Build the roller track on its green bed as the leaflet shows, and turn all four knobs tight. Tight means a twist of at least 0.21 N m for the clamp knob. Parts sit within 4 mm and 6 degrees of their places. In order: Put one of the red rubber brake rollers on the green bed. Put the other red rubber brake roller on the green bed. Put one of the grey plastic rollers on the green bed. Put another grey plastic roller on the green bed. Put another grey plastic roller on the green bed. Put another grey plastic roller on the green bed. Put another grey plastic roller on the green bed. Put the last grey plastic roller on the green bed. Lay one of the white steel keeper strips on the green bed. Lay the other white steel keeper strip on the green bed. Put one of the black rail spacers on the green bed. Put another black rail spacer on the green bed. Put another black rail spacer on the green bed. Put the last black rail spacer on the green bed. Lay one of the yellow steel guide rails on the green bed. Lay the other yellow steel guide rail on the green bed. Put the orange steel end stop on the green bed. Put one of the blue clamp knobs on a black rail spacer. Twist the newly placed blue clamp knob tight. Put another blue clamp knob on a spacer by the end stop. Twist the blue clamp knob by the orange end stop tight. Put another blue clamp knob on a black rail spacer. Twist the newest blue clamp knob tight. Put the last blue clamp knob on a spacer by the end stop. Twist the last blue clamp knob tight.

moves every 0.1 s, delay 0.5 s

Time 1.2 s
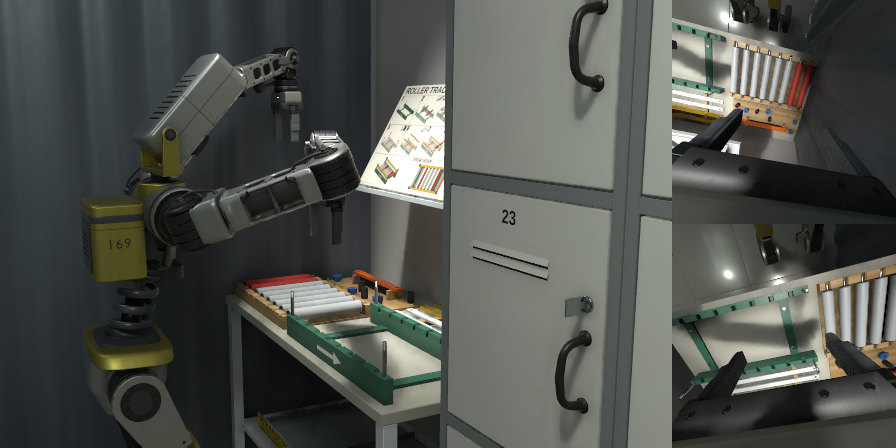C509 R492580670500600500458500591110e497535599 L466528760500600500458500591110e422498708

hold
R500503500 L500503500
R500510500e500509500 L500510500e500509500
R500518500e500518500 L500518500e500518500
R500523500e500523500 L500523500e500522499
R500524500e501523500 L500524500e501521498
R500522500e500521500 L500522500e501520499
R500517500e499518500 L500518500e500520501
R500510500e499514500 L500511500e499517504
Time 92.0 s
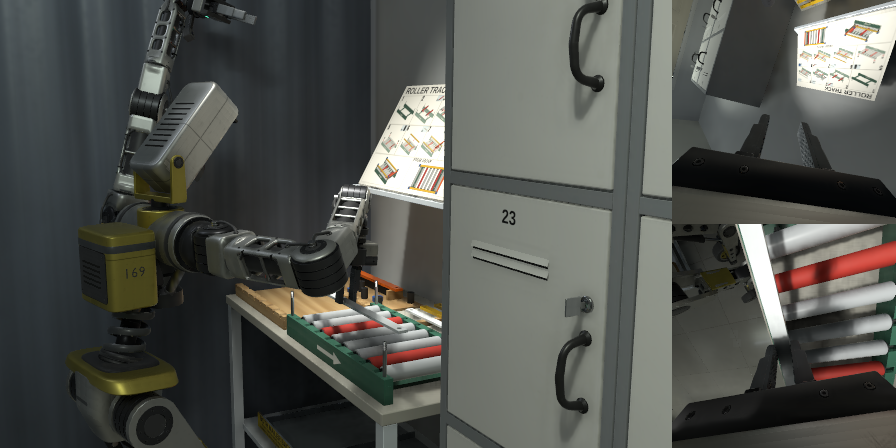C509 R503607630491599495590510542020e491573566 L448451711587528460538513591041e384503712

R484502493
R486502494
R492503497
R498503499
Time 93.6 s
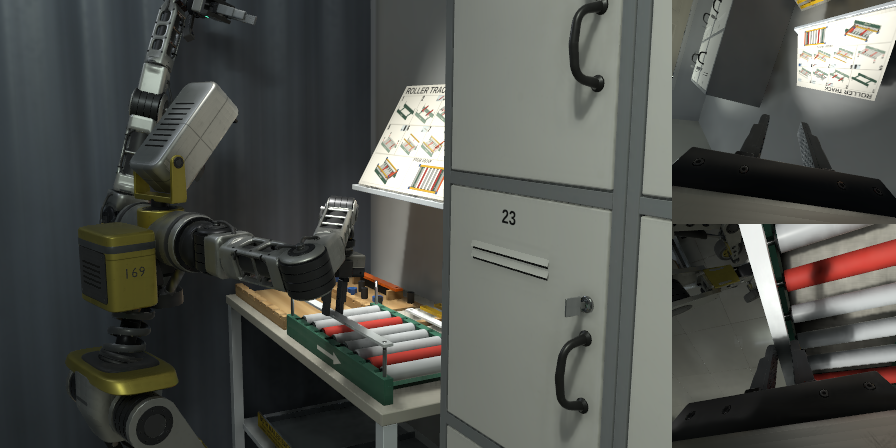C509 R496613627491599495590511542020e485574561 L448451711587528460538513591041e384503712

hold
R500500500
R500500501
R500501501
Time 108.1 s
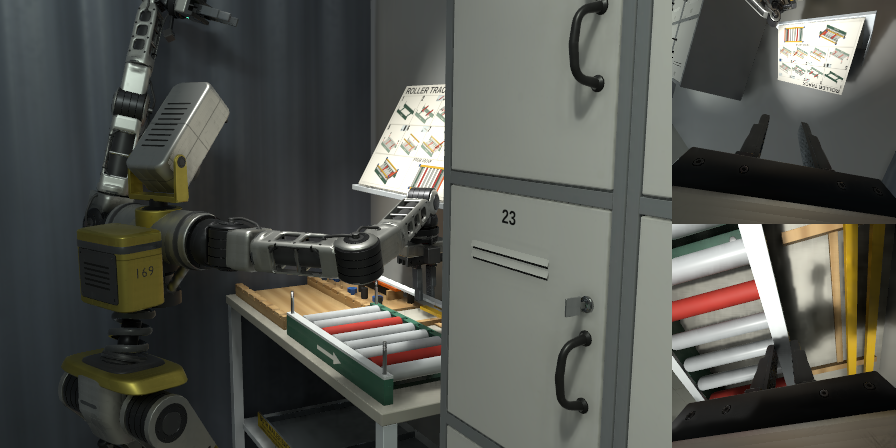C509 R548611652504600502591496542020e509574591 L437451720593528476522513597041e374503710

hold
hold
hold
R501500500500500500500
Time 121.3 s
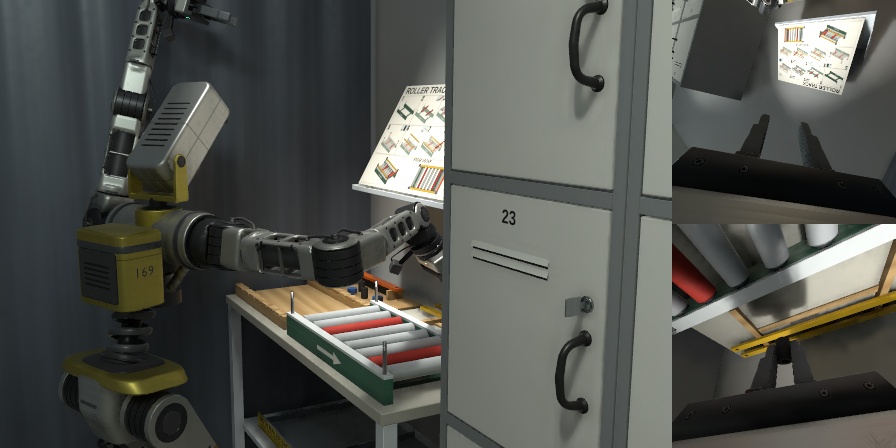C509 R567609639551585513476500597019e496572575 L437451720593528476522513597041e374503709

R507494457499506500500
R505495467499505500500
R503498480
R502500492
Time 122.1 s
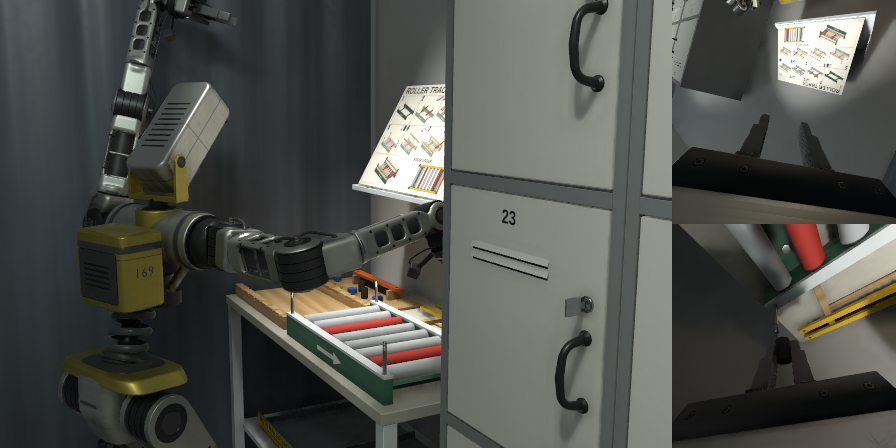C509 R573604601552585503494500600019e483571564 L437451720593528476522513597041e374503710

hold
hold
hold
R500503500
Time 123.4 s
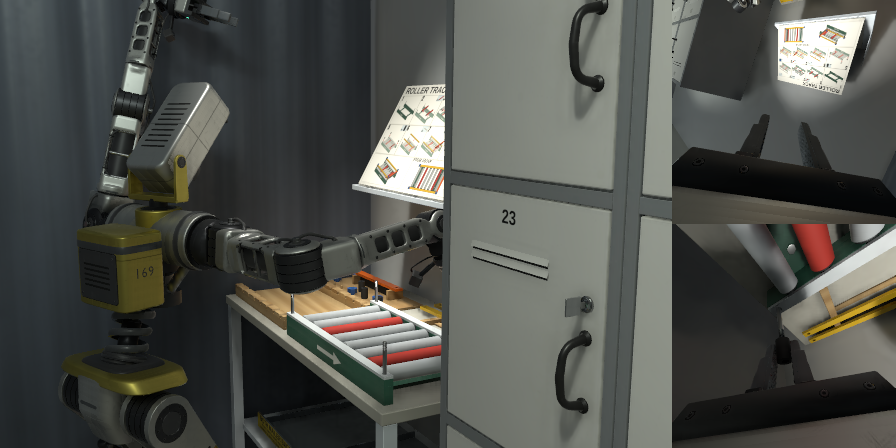C509 R573608601552585503495500600019e483572564 L437451720593528476522513597041e374503711

hold
R501505499
R500503500
R500502501
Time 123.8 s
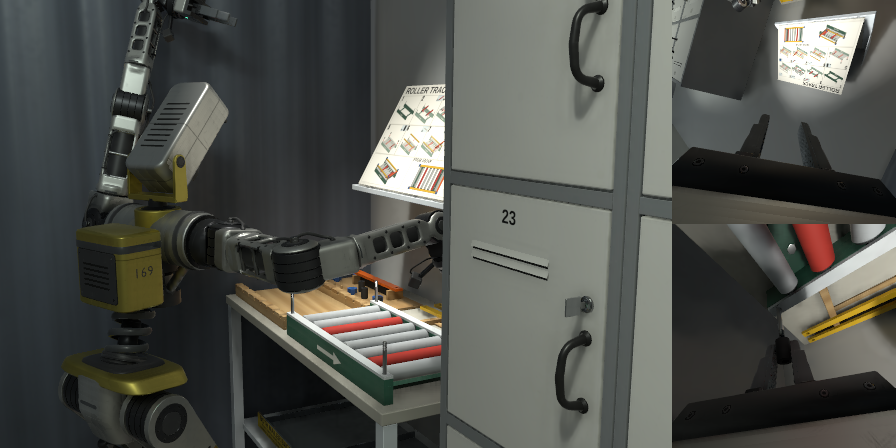C509 R573608601553585504494499600019e482572564 L436451720593528476522513597041e374503711

R501502501
R500502501
hold
R499502501
R498502500
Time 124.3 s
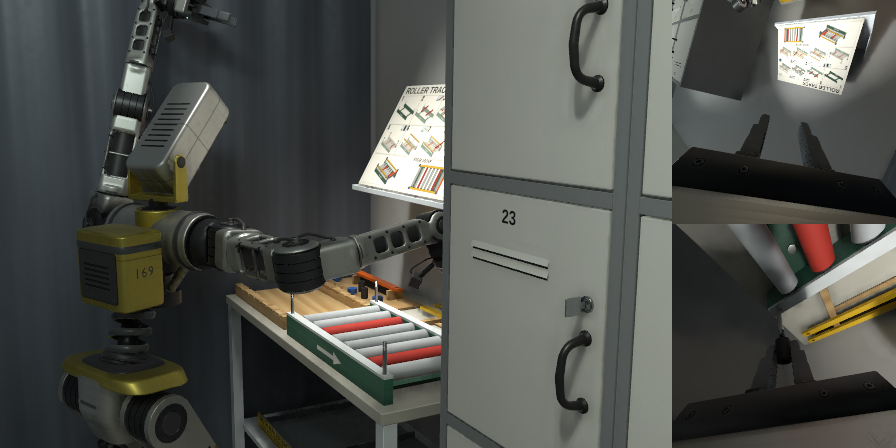C509 R573608601552585503494500600019e482572564 L437451720593528476522513597041e374503711

R499502499
hold
R501500499
R502500499
R503501499
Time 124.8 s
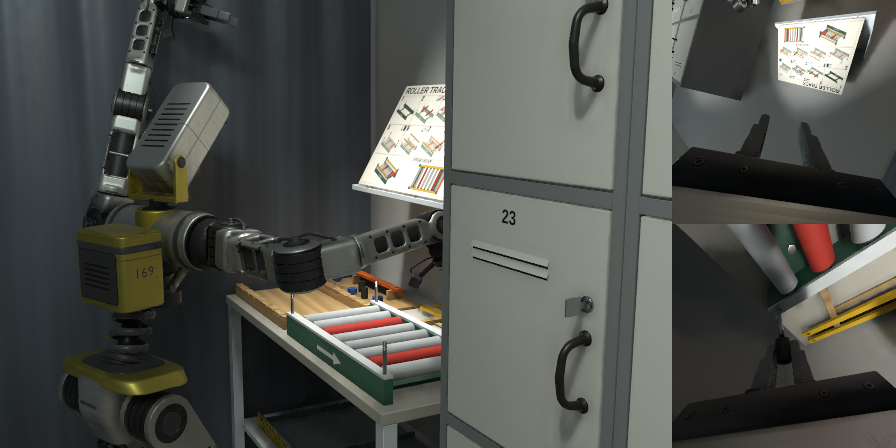C509 R573608601552585503494500600019e482572564 L437451720593528476522513597041e374503711

hold
R502503500
R501504500
hold
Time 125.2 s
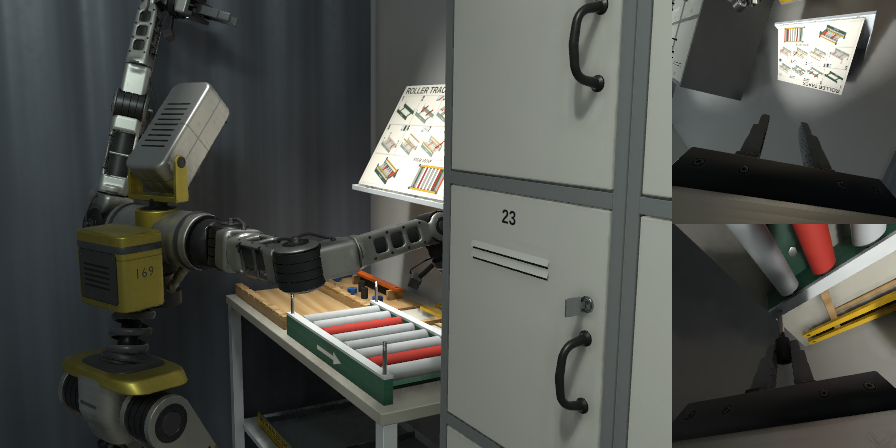C509 R573609601552586503494500600019e482572564 L437451720593528476522513597041e374503711

R501502500
hold
hold
R501502498
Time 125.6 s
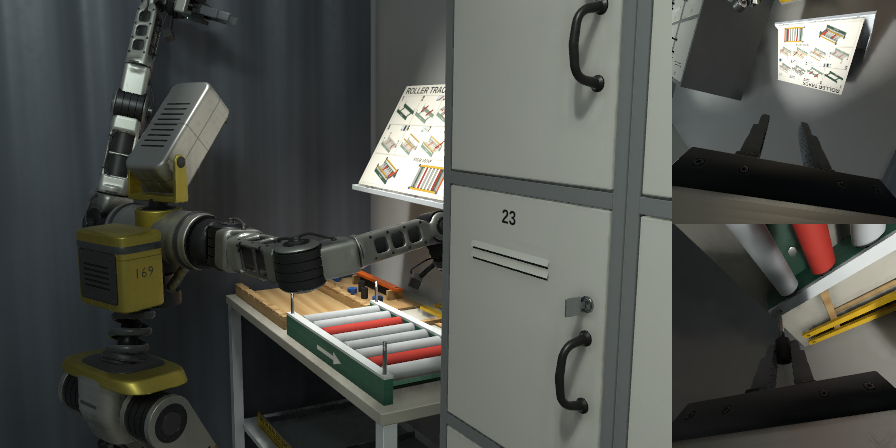C509 R573609601552586503494500600019e482572564 L437451720593528476522513597041e374503711

R502502497
hold
hold
hold
R501503499
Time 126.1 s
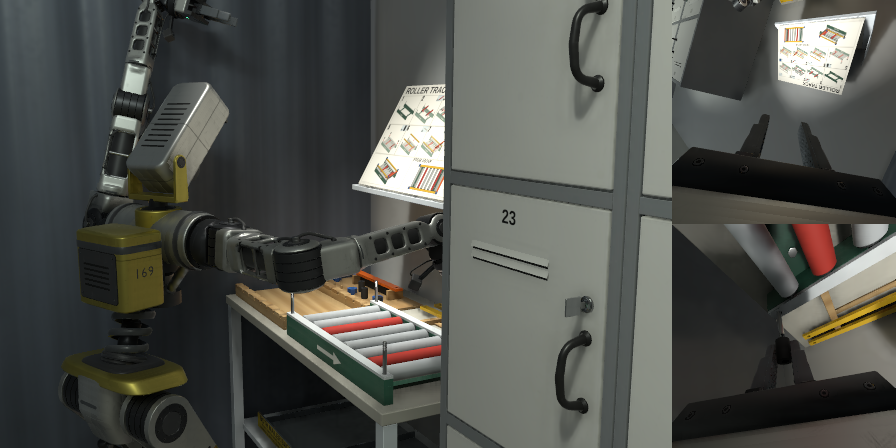C509 R573610601552585503494500600019e482572564 L437451720593528476522513597041e374503711

R500505501
R500507501
R500505501
R501503500
R501502500
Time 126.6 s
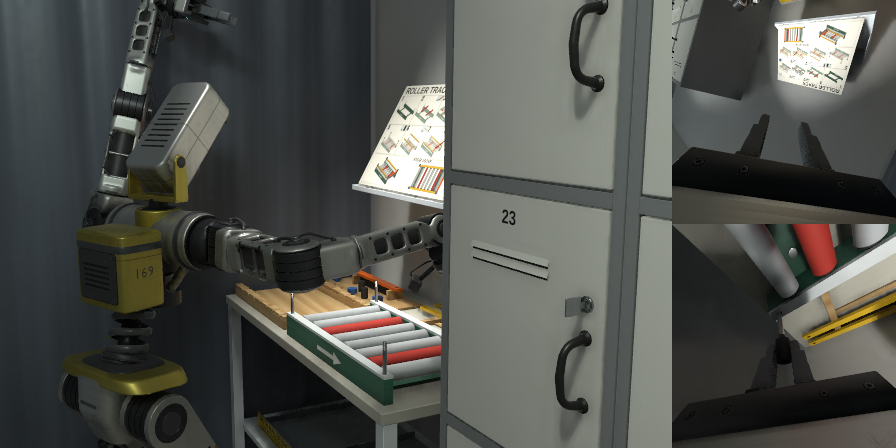C509 R573610601552586504494500600019e482572564 L437451720593528476522513597041e374503711

hold
R500502501
R499503500
R499503499
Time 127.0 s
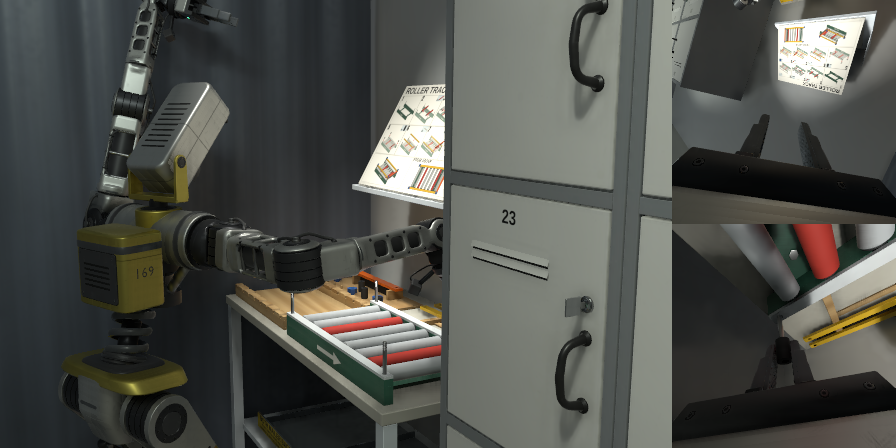C509 R573612601552585503494500600019e482572564 L437451720593528476522513597041e374503711

hold
R500504499
R501503500
R501503501
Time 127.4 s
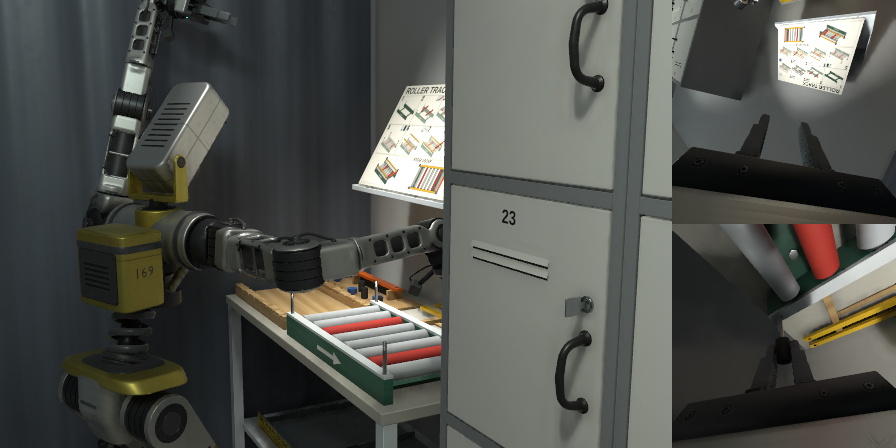C509 R573612601553585503494500600019e482572564 L437451720593528476522513597041e374503711

hold
hold
R500500500
hold
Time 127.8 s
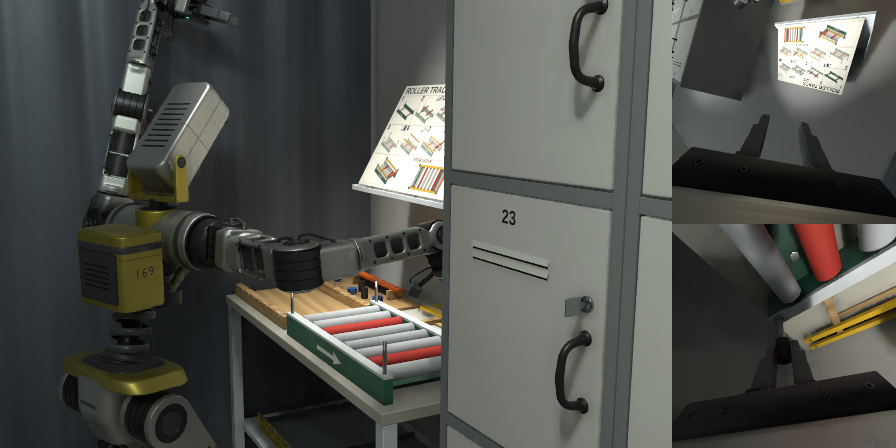C509 R573613601552585503494500600019e482572564 L437451720593528476522513597041e374503711

R500502500
R500509500
R500518500e499504499
R500520500
R500517500
R500512500
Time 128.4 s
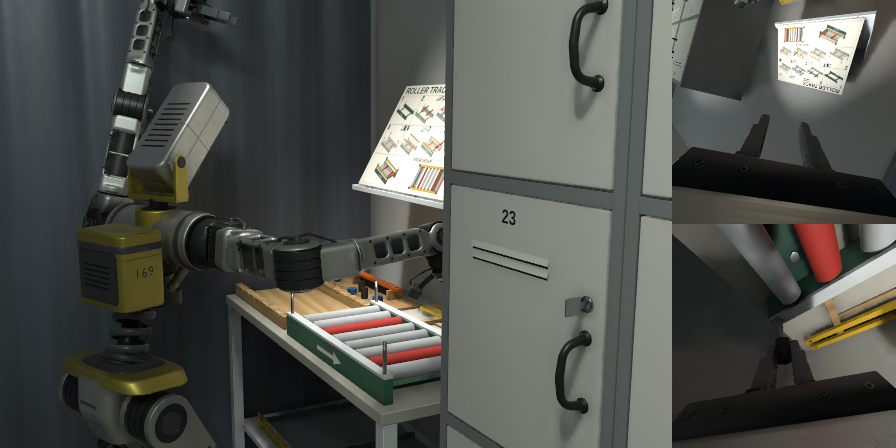C509 R573614601552585503494500600019e482572564 L437451720593528476522513597041e374503711

R500507500
R500503500
R500501500
hold
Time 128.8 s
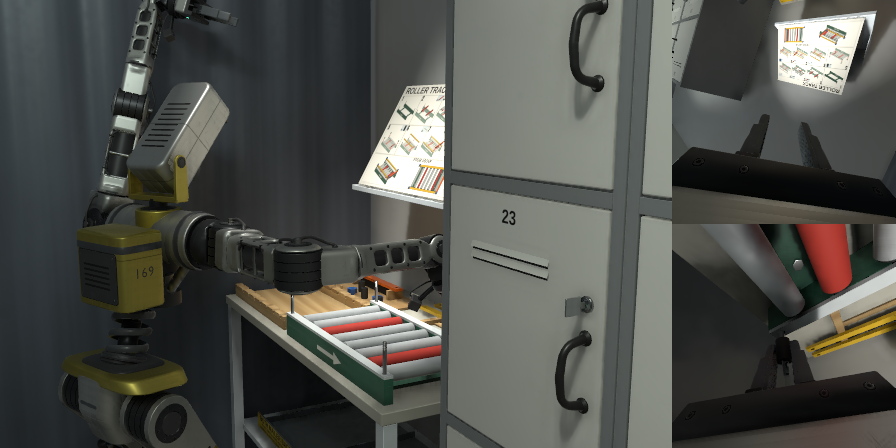C509 R573621601552585503494500600019e482573563 L437451720593528476522513597041e374503711

hold
R500501500500500500513
hold
hold
hold
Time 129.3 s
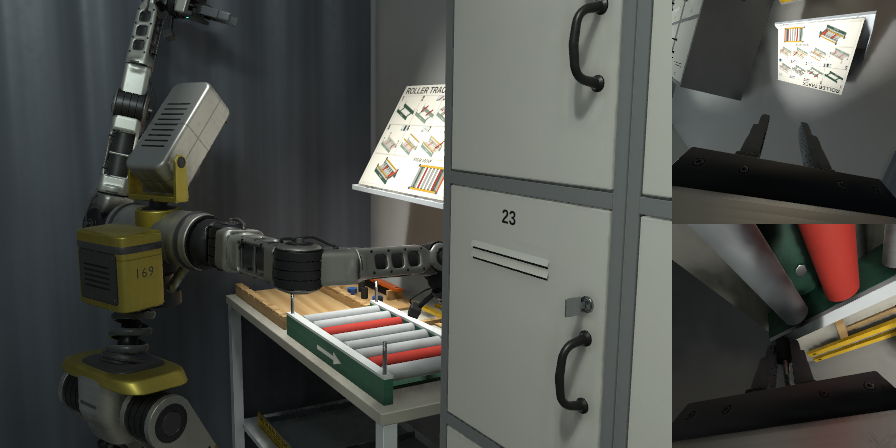C509 R573624601552585503494500600019e482572564 L437451720593528476522513597041e374503711

R500494500
R500484500
R500475500
R500470500
R500466501500500500497e503502502
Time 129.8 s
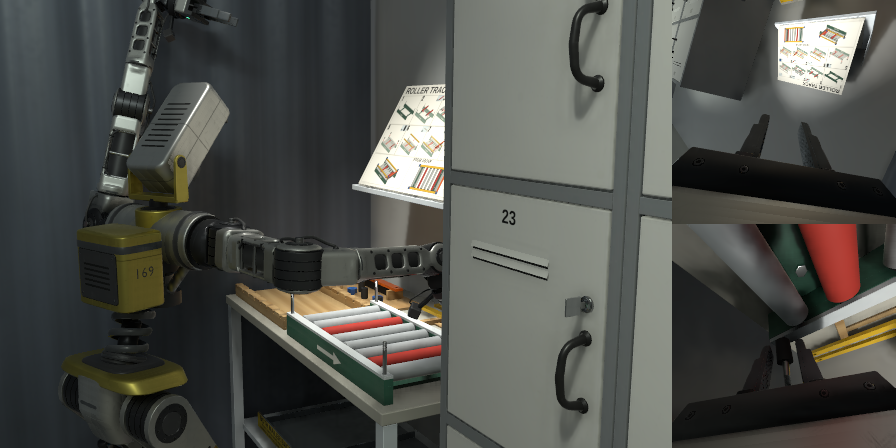C509 R573624601552585503494500600032e482572564 L437451720593528476522513597041e374503711

R499462503 Le501499496
R497462510500499500500
R492464522500498501500
R487472534500494502500
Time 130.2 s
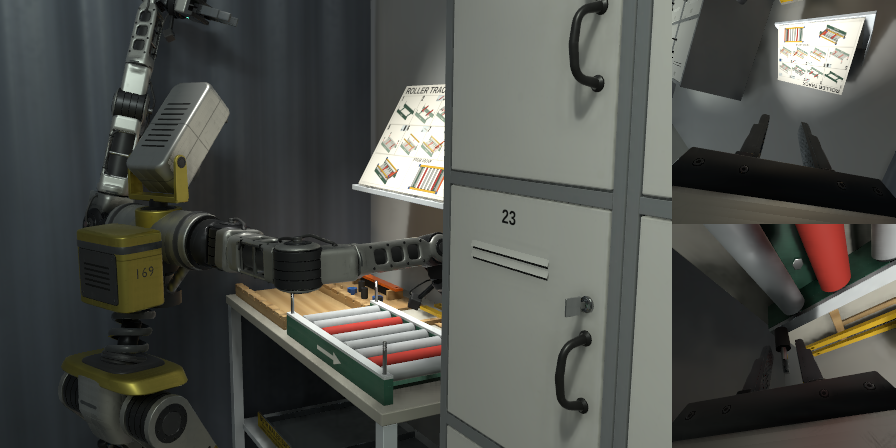C509 R573616601552585503494500600032e482572564 L437451720593528476522513597041e374503711

R484483544499489503500
R483494549499486505500
R482503551499485505500
R482508551499485505500
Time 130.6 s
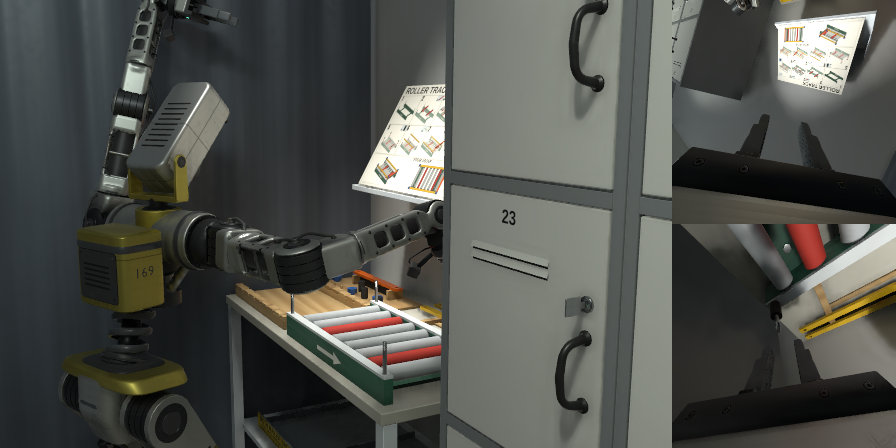C509 R572601603552585504493500600029e484572565 L437451720593528476522513597041e374503710

R482510550499487504500
R483512549499488503500
R483514549499489503500
R483514548499491503500
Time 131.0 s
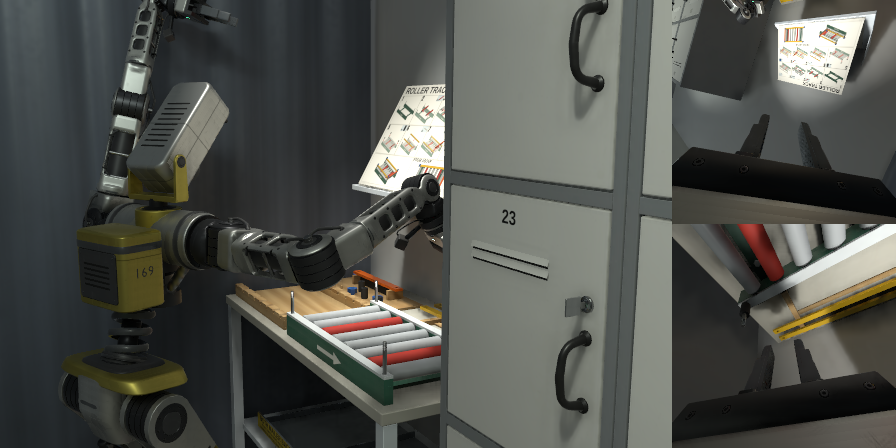C509 R565593624546588511476500597029e493571571 L437451720593528476521513597041e374503710

R483515548499492502500
R482515548499493502500
R482515548499493502500e518505531
R483515547499493502500e517503533 Le500500500
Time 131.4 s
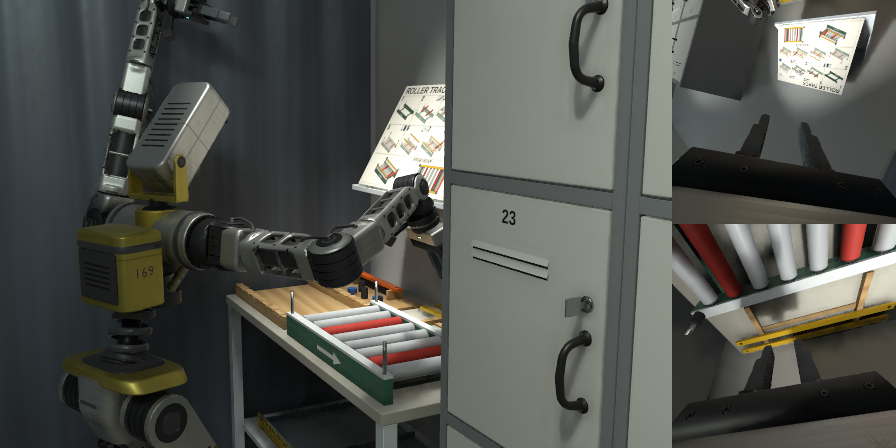C509 R557598646538591518458500591029e501573580 L437451720593528476521513597041e374503710

R483515547499493502500
R483515547499493502500
R483515547499494502500
R483515547499494501500
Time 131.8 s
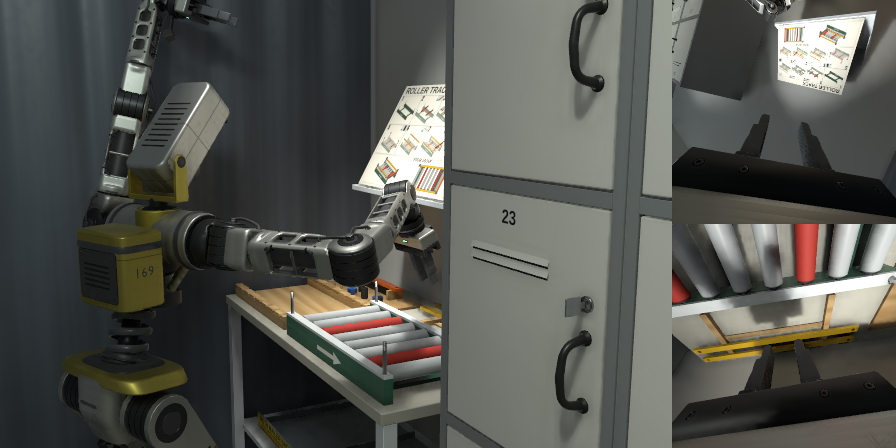C509 R550605667532593520447500585029e510575593 L437451720593528476521513597041e374503709

R482515547499494501500
R482515547499494501500
R483516547499494501500
R483516547499494501500
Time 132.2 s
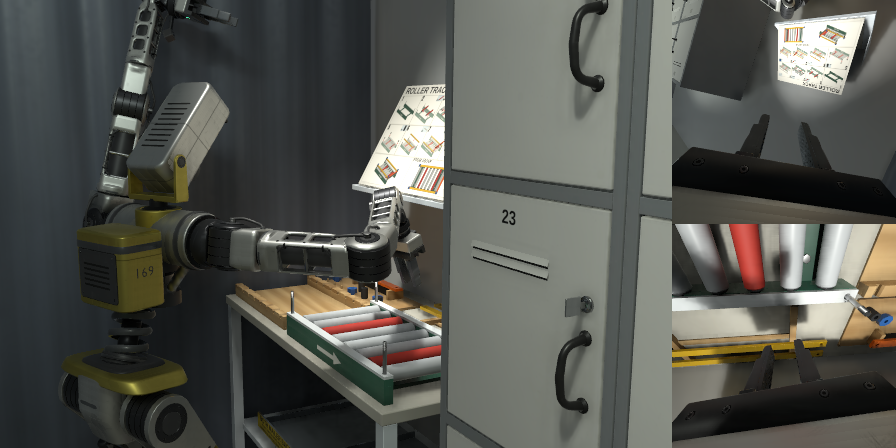C509 R542611688527594521438500579029e516578610 L437451720593528476521513597041e374503710

R483515546500495501500
R486512539500496501500
R489509529499496501500
R493506517
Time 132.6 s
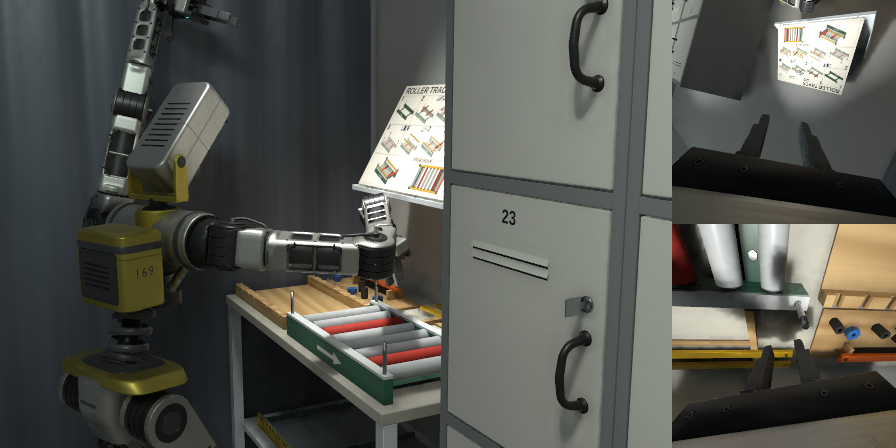C509 R535618709523595522432500573029e518581629 L437451720593528476521513597041e374503710

R497505507
R500505501
hold
R501501500
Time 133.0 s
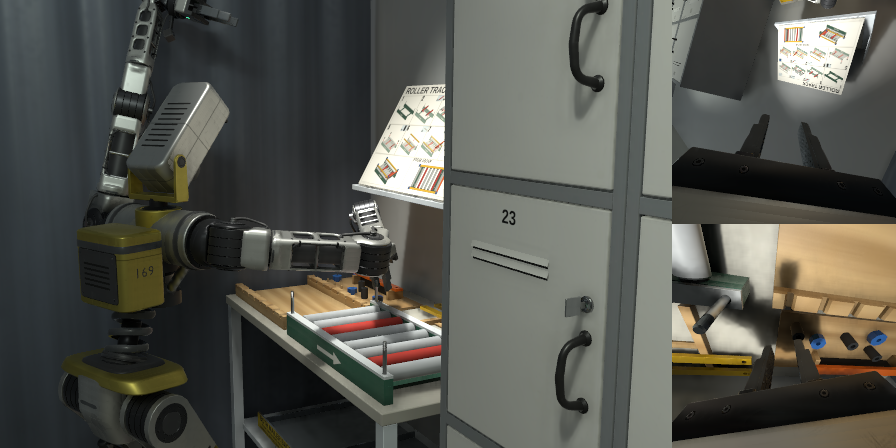C509 R529624726521595522427500568029e516583643 L437451720593528476521513597041e374503710

hold
hold
R501505500
R502510501
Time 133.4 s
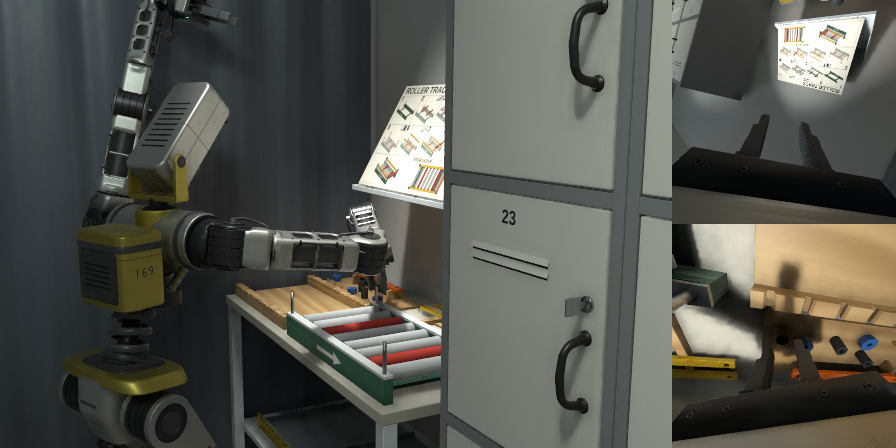C509 R527626730520596522426500567029e515584647 L437451720593528476522513597041e374503710

R502515501
R500518500
R499516500
R500511500
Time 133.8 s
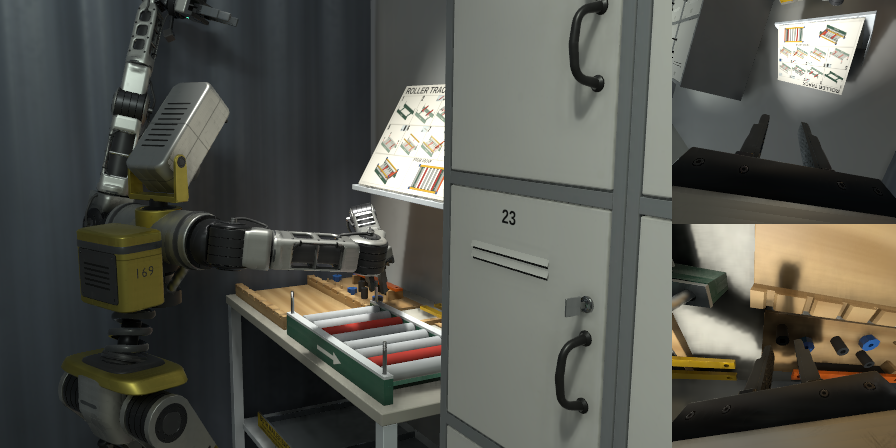C509 R527627731520596522426500567029e515584647 L437451720593528476522513597041e374503710

R500507500
hold
hold
R500499500
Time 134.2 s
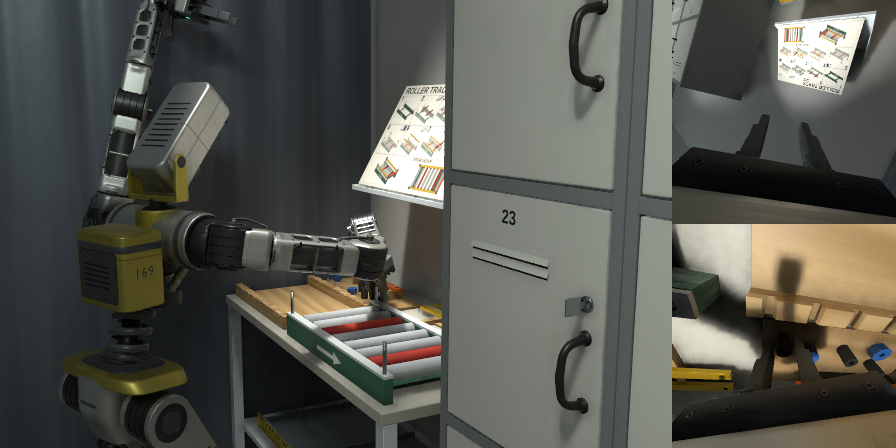C509 R528634731520596522426500567029e515587647 L437451720593528476522513597041e374503710

hold
hold
R500500500501500500471
hold
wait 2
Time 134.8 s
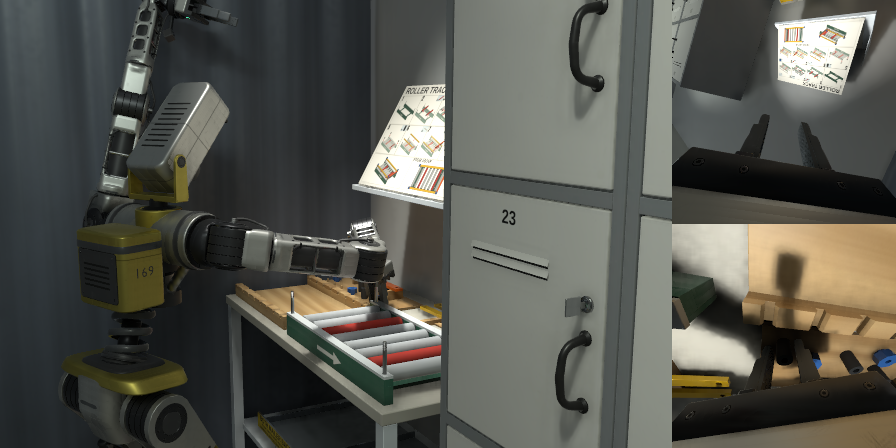C509 R528636731520596522426500567029e515588647 L437451720593528476522513597041e374503710

R500495499
R500487497
R500476492
R498466484
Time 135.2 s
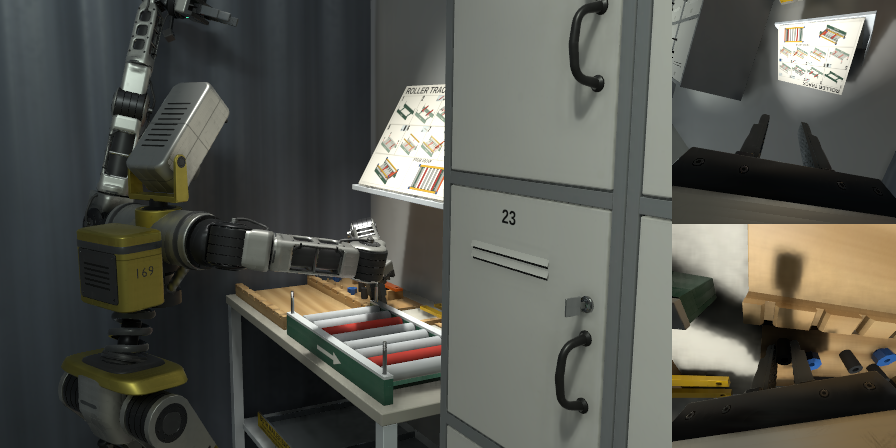C509 R528636731520595523426500567019e515588646 L437451720593528476522513597041e374503710

R497459476
R497459469
R496463464
R495469460
R496478462
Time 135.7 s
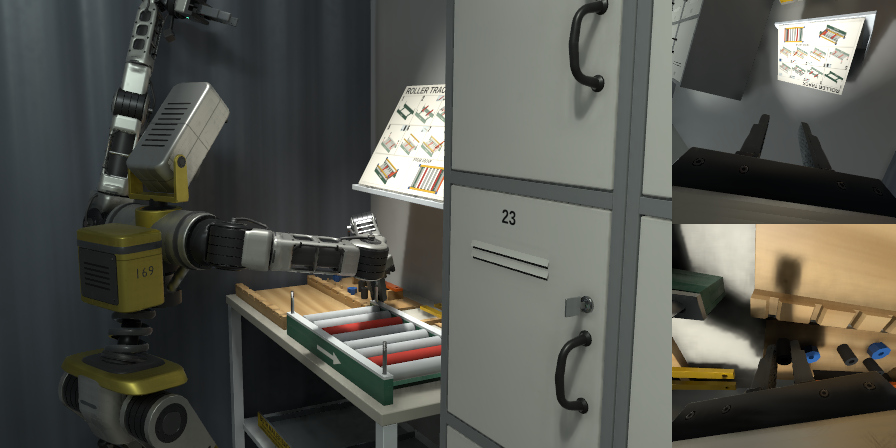C509 R528630729520595523426500567019e516585645 L437451720593528476522513597041e374503710

R497487470
R498495481
R499500492
R500502499
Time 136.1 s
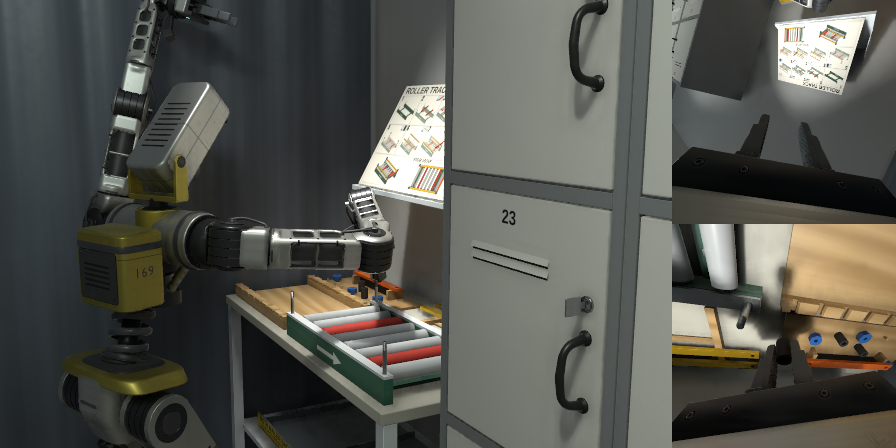C509 R526611714520595523426499567019e518578630 L437451720593528476522513597041e374503710

R500503500
R500503500
R500502500
hold
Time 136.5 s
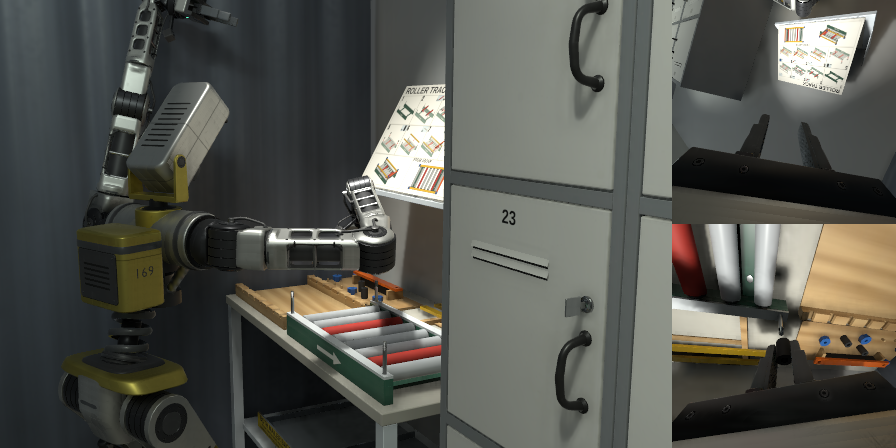C509 R524606703520595523426500567019e518577622 L437451720593528476522513597041e374503710

R500501500
hold
hold
hold
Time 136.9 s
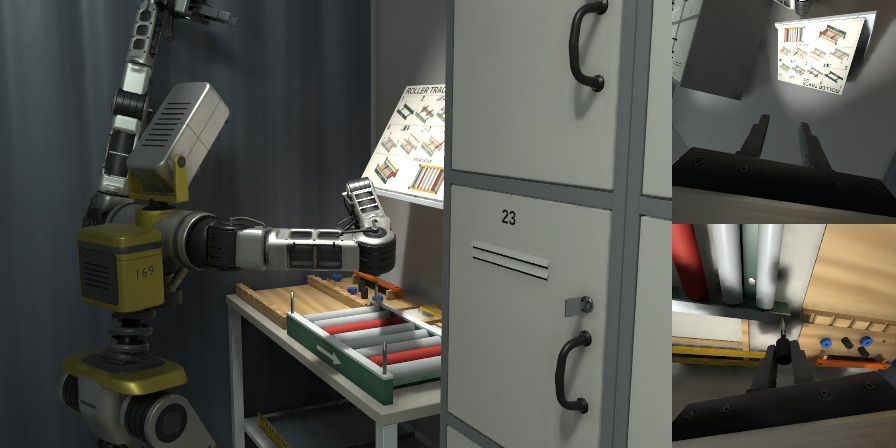C509 R524607703520595523426500567019e518577622 L437451720593528476522513597041e374503710

R500503501
R500506501499500500500
R500507501
R500506500
R500505500
R501505500
